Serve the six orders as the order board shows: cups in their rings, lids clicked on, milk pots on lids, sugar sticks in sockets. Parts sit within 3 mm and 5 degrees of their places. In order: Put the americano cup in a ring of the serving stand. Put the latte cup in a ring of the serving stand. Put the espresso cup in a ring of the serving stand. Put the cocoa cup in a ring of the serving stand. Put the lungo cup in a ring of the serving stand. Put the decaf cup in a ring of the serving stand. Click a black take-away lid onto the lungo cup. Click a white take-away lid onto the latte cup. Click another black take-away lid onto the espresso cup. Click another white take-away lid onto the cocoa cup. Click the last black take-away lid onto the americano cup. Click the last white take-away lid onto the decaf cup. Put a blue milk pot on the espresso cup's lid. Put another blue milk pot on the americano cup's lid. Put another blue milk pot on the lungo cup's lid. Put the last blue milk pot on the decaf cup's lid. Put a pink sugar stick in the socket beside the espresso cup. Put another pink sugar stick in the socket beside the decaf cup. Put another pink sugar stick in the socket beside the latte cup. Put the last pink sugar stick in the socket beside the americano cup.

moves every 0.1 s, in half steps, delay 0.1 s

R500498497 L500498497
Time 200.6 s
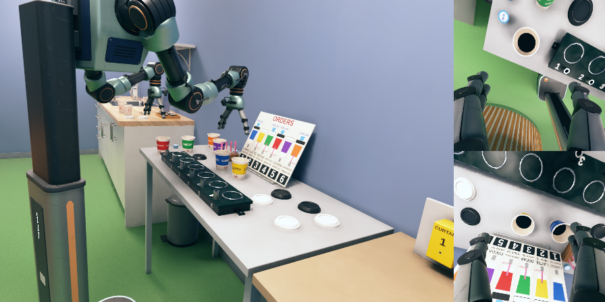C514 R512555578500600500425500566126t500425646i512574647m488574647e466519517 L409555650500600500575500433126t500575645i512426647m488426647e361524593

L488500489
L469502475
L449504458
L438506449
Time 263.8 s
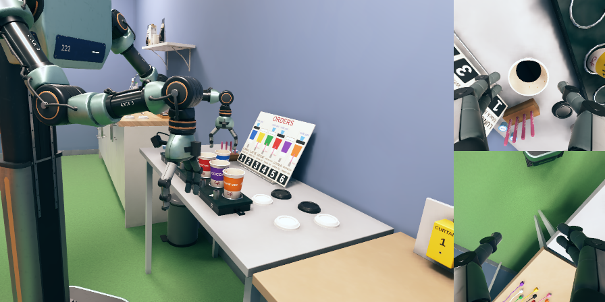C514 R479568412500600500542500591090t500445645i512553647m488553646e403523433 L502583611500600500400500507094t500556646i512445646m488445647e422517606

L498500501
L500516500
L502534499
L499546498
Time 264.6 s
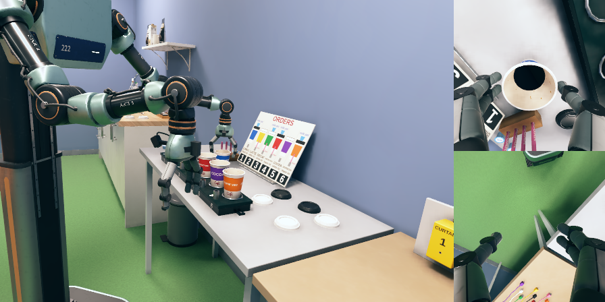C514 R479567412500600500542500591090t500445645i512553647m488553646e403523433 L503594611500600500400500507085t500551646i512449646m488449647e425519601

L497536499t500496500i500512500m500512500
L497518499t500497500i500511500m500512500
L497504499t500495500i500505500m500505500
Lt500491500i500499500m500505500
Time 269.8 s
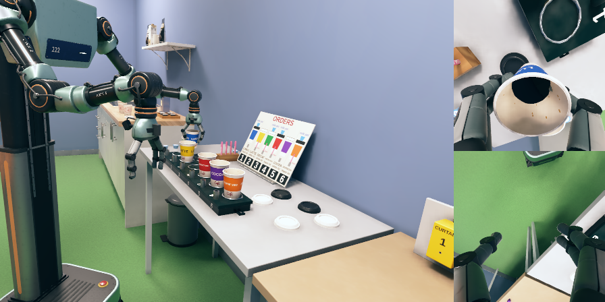C514 R448567456500600500542500591090t500445645i512553647m488553646e372523476 L461587655500600500400500507054t500539645i512468646m488468646e382518655

L489486486
L477476471
L461476448
L451484426
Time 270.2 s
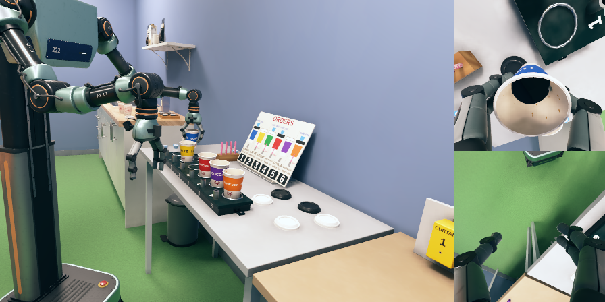C514 R448568455500600500542500591090t500445645i512553647m488553646e372523476 L459585652500600500400500507054t500539645i512468646m488468646e380518656

L444494412
L447502412
L458510431
L474514459
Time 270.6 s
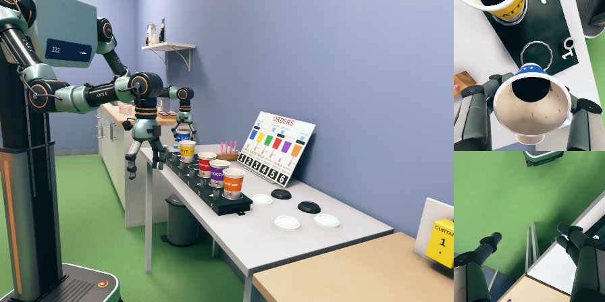C514 R448567455500600500542500591090t500445645i512553647m488553646e372523476 L449584636500600501400500507054t500539645i512468646m488468646e371523654

L486512480
hold
hold
hold
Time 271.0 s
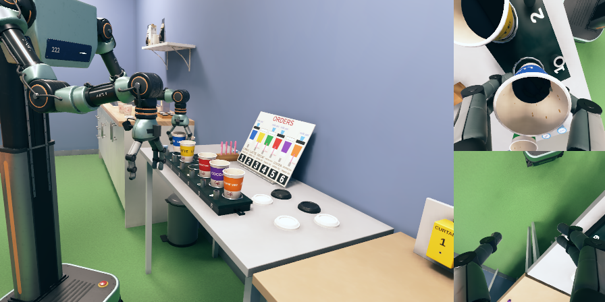C514 R448567455500600500542500591090t500445645i512553647m488553646e372523476 L446587630500600500400500507054t500539645i512468646m488468646e369526650

hold
hold
L497496499
hold
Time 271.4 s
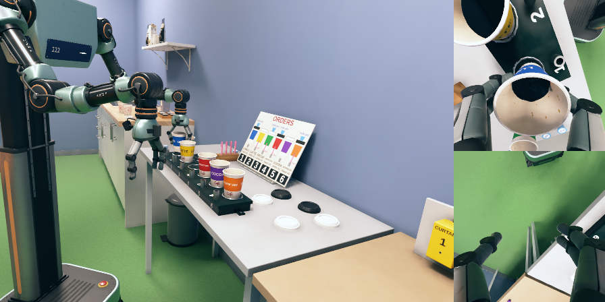C514 R448567455500600500542500591090t500445645i512553647m488553646e372523476 L446587630500600500400500507054t500539645i512468646m488468646e369526650

hold
hold
hold
hold
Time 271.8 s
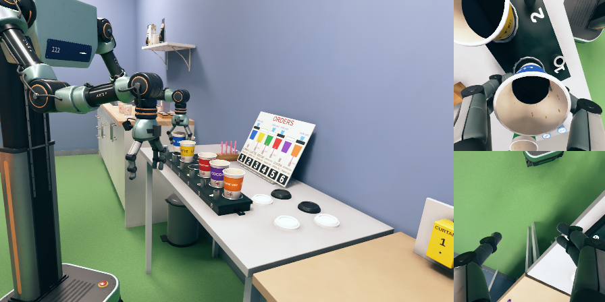C514 R448567455500600500542500591090t500445645i512553647m488553646e372523476 L446587630500600500400500507054t500539645i512468646m488468646e369526650

hold
hold
hold
hold
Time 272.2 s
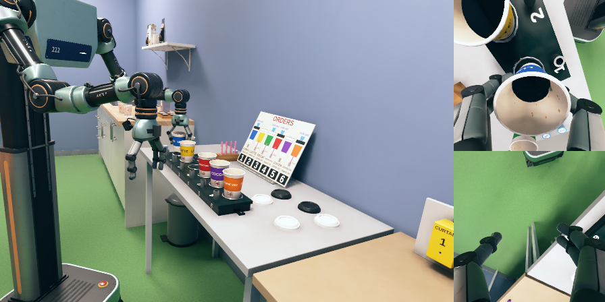C514 R448567455500600500542500591090t500445645i512553647m488553646e372523476 L446587630500600500400500507054t500539645i512468646m488468646e369526650

hold
hold
hold
L503508501
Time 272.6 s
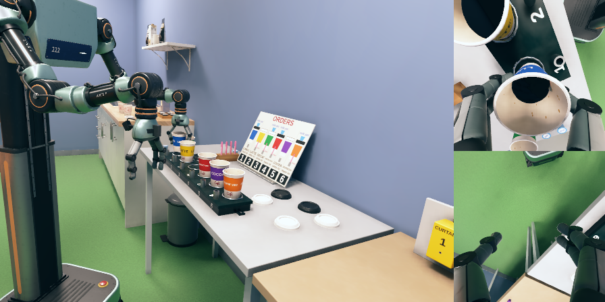C514 R448567455500600500542500591090t500445645i512553647m488553646e372523476 L446587630500600500400500507054t500539645i512468646m488468646e369526650

L505520502
L503524501
L497520499i500505500
L497512499499500498500t500498501i500499501m500499501
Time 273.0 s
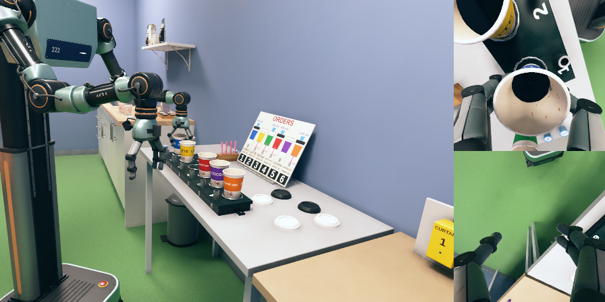C514 R448567455500600500542500591090t500445645i512553647m488553646e372523476 L447590631500600500400500507054t500539645i512468646m488468646e369527648

Lt500508501i500487501m500487501
Lt500515500i500480500m500480500
L497498499t500515500i500481500m500481500
Li500488499m500488499
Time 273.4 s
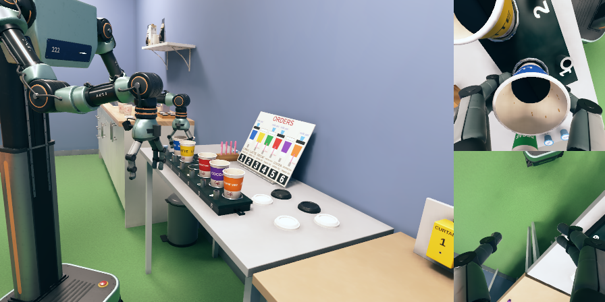C514 R448567455500600500542500591090t500445645i512553647m488553646e372523476 L447592631500600500400500507070t500545646i512459647m488459647e369528648

Lt500504500
hold
hold
hold
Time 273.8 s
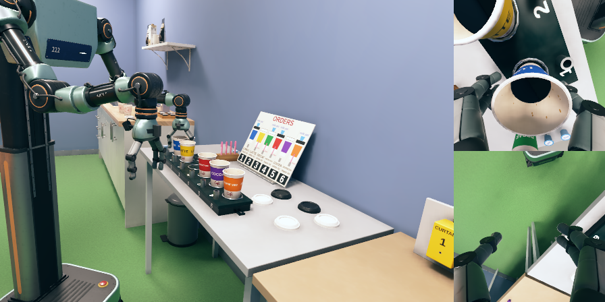C514 R448568455500600500542500591090t500445645i512553647m488553646e372523476 L447592631500600500400500507091t500554646i512447647m488447647e369528647

hold
hold
hold
hold
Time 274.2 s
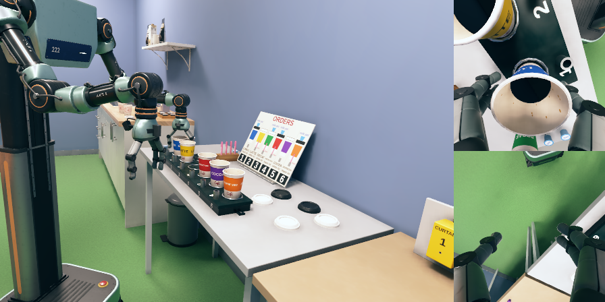C514 R448567455500600500542500591090t500445645i512553647m488553646e372523476 L447592631500600500400500507091t500555646i512447646m488447646e369528648

L498498501
hold
hold
hold
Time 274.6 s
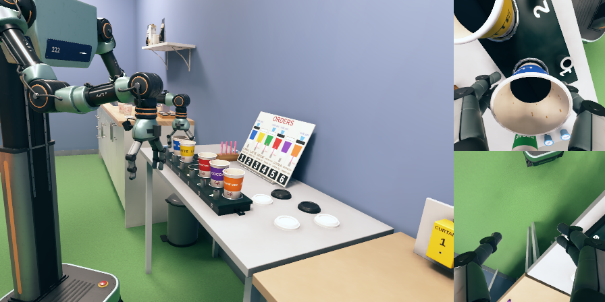C514 R448567455500600500542500591090t500445645i512553647m488553646e372523476 L447592631500600500400500507091t500555646i512447646m488447646e369528648

L498468501
L498438501t500502500i500498500m500498500
L497414499
L496412506t500501500
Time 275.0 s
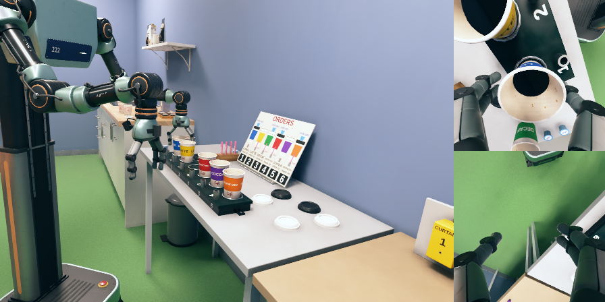C514 R448568455500600500542500591090t500445645i512553647m488553646e372523476 L447586631501600500400501507091t500555646i512447646m488447646e369526650

L501428539
L503460576
L505482607
L504492618
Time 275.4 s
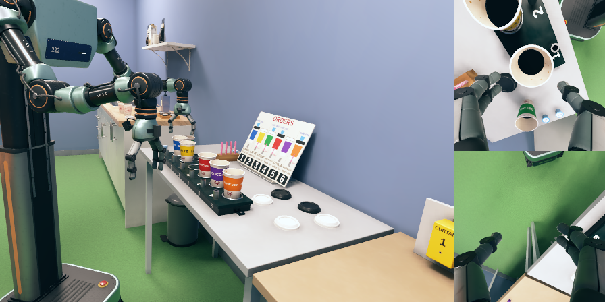C514 R448568455500600500542500591090t500445645i512553647m488553646e372523476 L447573636501600500400501507094t500556646i512445646m488445647e371515663

L505496622
L505502622500500500500
L504516620
L505530611
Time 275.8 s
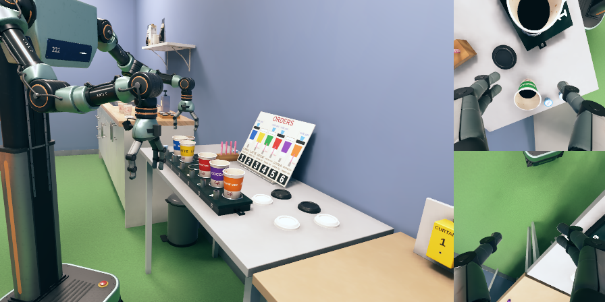C514 R448567455500600500542500591090t500445645i512553647m488553646e372523476 L449572663500600500400500507094t500556646i512445646m488445647e372499676

L503544581
L500550547
L497534517
hold
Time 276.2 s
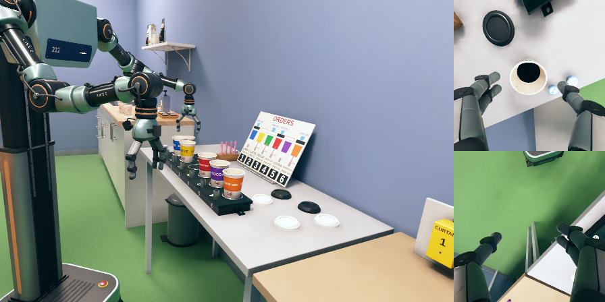C514 R448567455500600500542500591090t500445645i512553647m488553646e372523476 L451581681500600499400500507094t500556646i512445646m488445647e374501674

hold
hold
hold
hold
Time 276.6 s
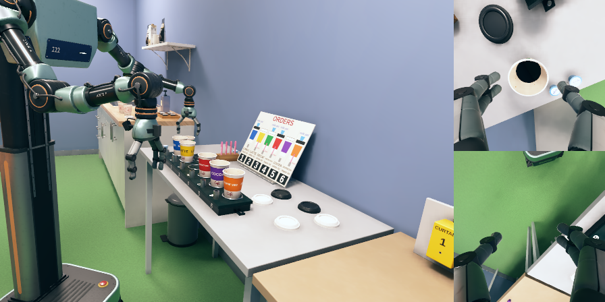C514 R448567455500600500542500591090t500445645i512553647m488553646e372523476 L450583682500600500400500507094t500556646i512445646m488445647e374502673

L500518500
L501538502
L499548498
L499546498502500499500t500495500i500505500m500504500
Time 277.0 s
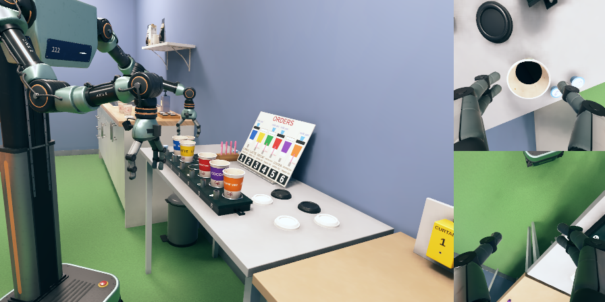C514 R448567455500600500542500591090t500445645i512553647m488553646e372523476 L451587682500600500400500507094t500556646i512445646m488445647e375505670

L497548499t500487500i500512500m500512500
L497548499i500512500m500512500
L496542497i500512500m500512500
L496534497i500512500m500512500
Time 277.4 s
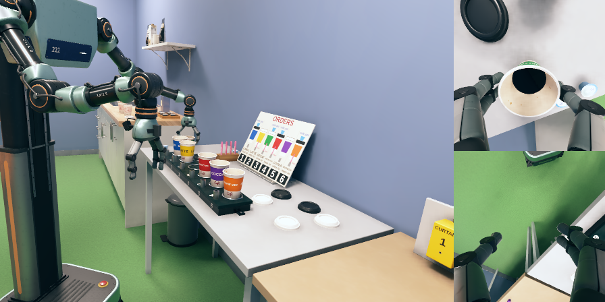C514 R448567455500600500542500591090t500445645i512553647m488553646e372523476 L451597682500600500400500507075t500546646i512454646m488454647e378512664

L496518497t500497500i500511500m500511500
Lt500495500i500505500m500505500
Lt500491500i500505500m500505500
Lt500499500i500501500m500501500
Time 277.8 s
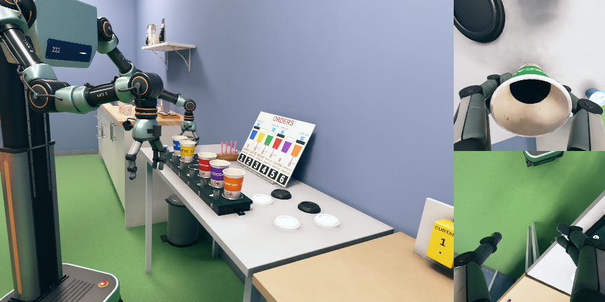C514 R448567455500600500542500591090t500445645i512553647m488553646e372523476 L451602682500600500400500507060t500542646i512465647m488465647e379514661

Lt500497499i500504499m500504499
Lt500497499i500505499m500506499
Lt500494499i500507499m500507499
Lt500493499
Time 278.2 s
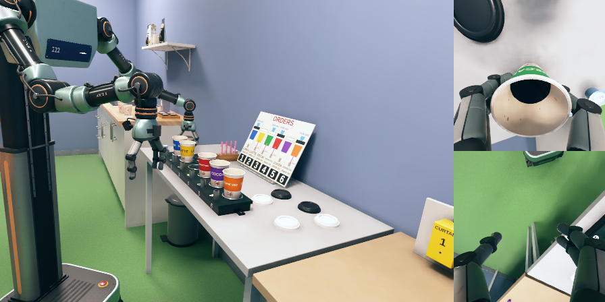C514 R448567455500600500542500591090t500445645i512553647m488553646e372523476 L451602682500600500400500507058t500541646i512466646m488466646e379514661

L497496499
hold
L497494499
L497484499
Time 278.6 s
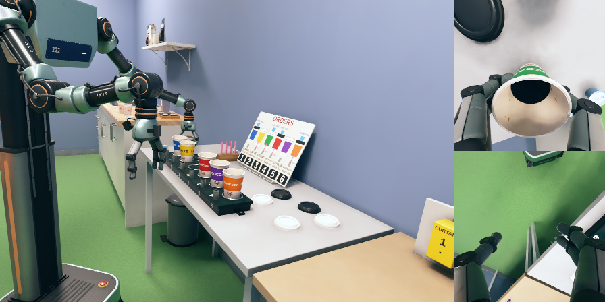C514 R448567455500600500542500591090t500445645i512553647m488553646e372523476 L451602682500600500400500507056t500540645i512467646m488467646e379514661

L498468496
L505446487
L512430470
L528430442
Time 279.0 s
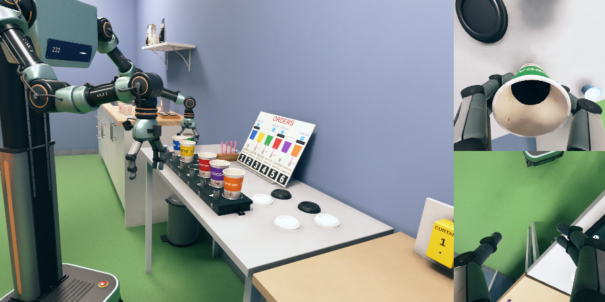C514 R448567455500600500542500591090t500445645i512553647m488553646e372523476 L451597681500600500400500507055t500540645i512468646m488468646e377512664

L538444422
L547460404
L552472397
L553484394
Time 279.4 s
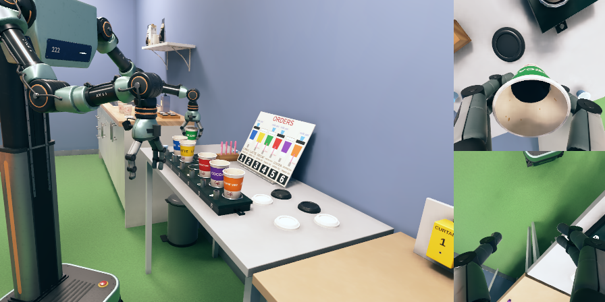C514 R448567455500600500542500591090t500445645i512553647m488553646e372523476 L459585667500600501400500507055t500539645i512468646m488468646e380513662

L553492397t500493499i500506499m500506499
L552496395
L552496395
L552496395
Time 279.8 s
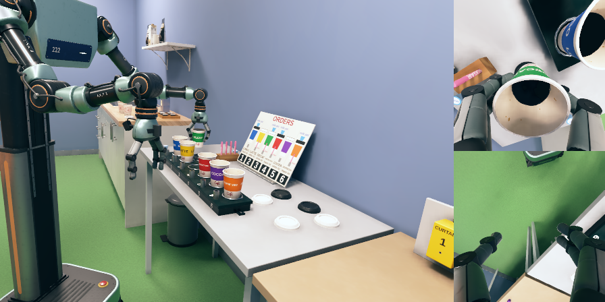C514 R448567455500600500542500591090t500445645i512553647m488553646e372523476 L470584646500600500400500507054t500539645i512468646m488468646e390520645

L553496394
L553496393
L552496395
L548496397
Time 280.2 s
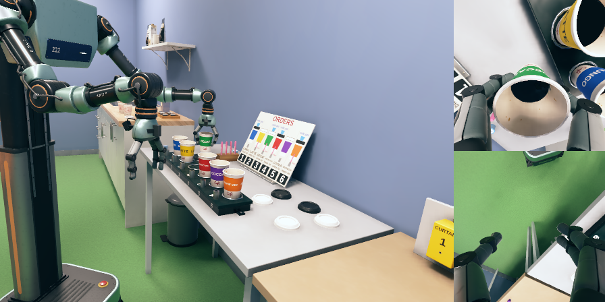C514 R448567455500600500542500591090t500445645i512553647m488553646e372523476 L480584627500600500400500507054t500539645i512469646m488468646e402521626

L544496392
L528496393
L511496393
L482496402
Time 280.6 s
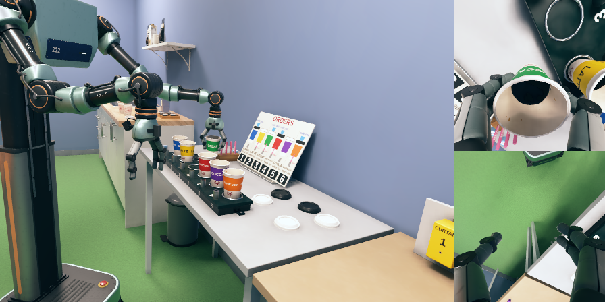C514 R448568455500600500542500591090t500445645i512553647m488553646e372523476 L491584602500600500400500507054t500539645i512469646m488468646e412514609

L454496418
L426500438
L413502449
L428510466
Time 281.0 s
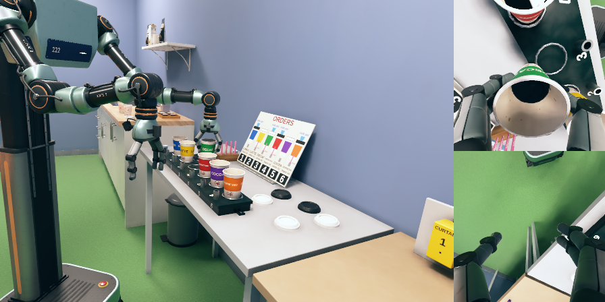C514 R448568455500600500542500591090t500445645i512553647m488553646e372523476 L484584584500600501400500507054t500539645i512469646m488468646e405521600

L452516479
L478512491
hold
hold
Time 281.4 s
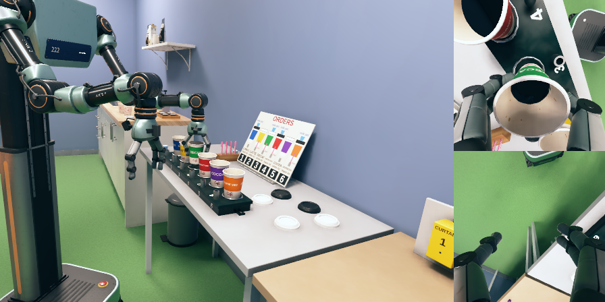C514 R448567455500600500542500591090t500445645i512553647m488553646e372523476 L473587579500600501400500507054t500539645i512469646m488468646e395528598

hold
hold
hold
L496498500
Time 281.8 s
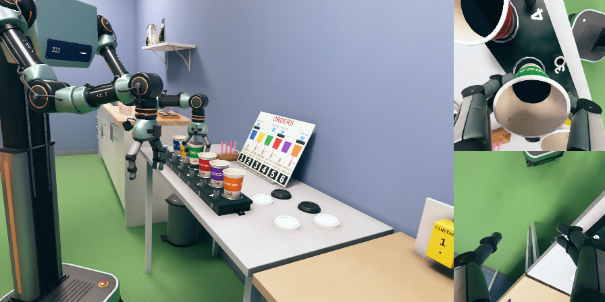C514 R448568455500600500542500591090t500445645i512553647m488553646e372523476 L473587579500600500400500507054t500539645i512469646m488468646e395527598

L496498502
hold
hold
hold
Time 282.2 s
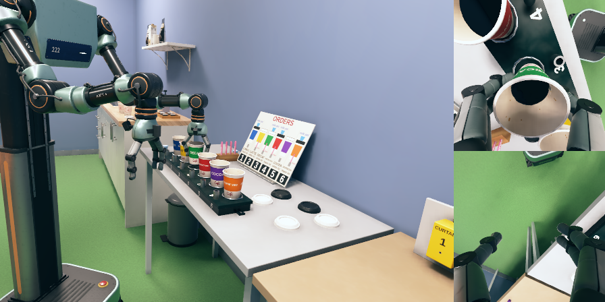C514 R448568455500600500542500591090t500445645i512553647m488553646e372523476 L473587579500600500400500507054t500539645i512469646m488468646e395528598

hold
hold
hold
hold
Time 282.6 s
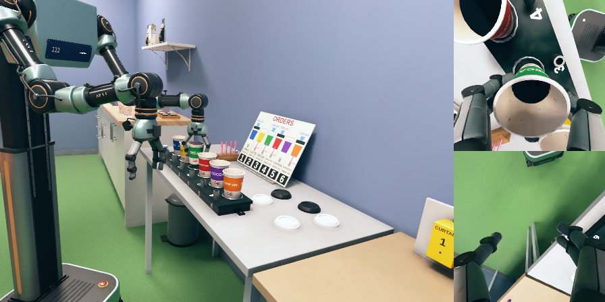C514 R448568455500600500542500591090t500445645i512553647m488553646e372523476 L473587579500600500400500507054t500539645i512469646m488468646e395528598

hold
hold
hold
hold
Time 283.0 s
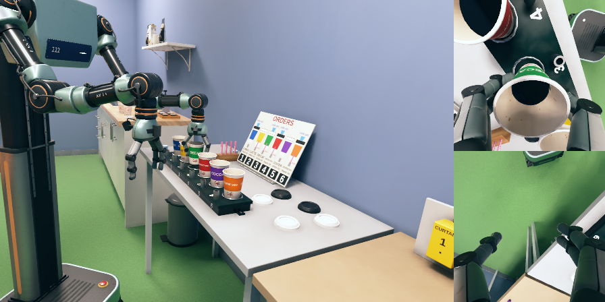C514 R448568455500600500542500591090t500445645i512553647m488553646e372523476 L473587579500600500400500507054t500539645i512469646m488468646e395528598

hold
hold
hold
hold
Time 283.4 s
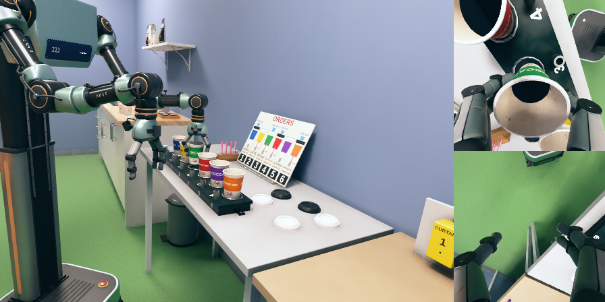C514 R448568455500600500542500591090t500445645i512553647m488553646e372523476 L473587579500600500400500507054t500539645i512469646m488468646e395528598

L502508499
L506520499498500501500
L504526500
L501524502i500505500
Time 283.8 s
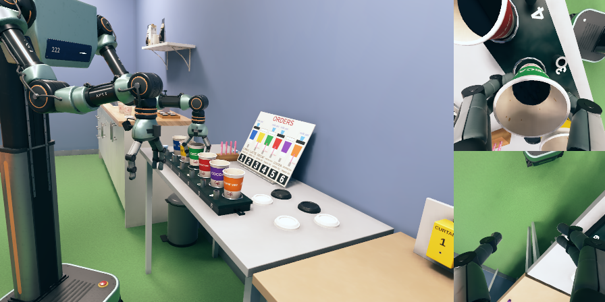C514 R448568455500600500542500591090t500445645i512553647m488553646e372523476 L474589579500600500400500507054t500539645i512469646m488468646e396527598

L496514502t500498500i500499500m500499500
Lt500508501i500487501m500487501
L496498500t500515500i500479500m500479500
Lt500515500i500480500m500480500
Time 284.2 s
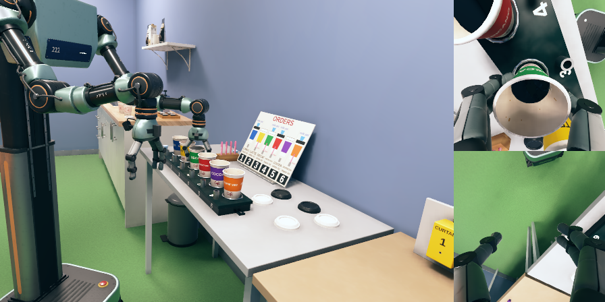C514 R448567455500600500542500591090t500445645i512553647m488553646e372523476 L474592579500600500400500507057t500540645i512466647m488466647e396527598

Lm500488499
Lt500504500
Lt500501500
hold
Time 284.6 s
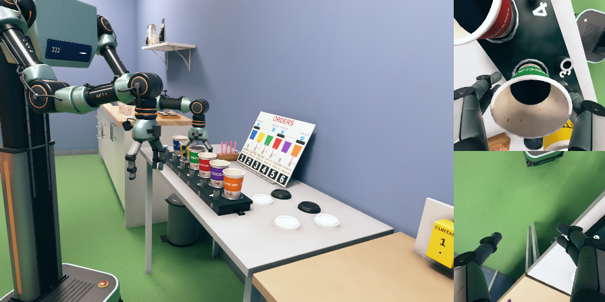C514 R448568455500600500542500591090t500445645i512553647m488553646e372523476 L474592579500600500400500507091t500555646i512447647m488447646e396527598

hold
hold
hold
hold
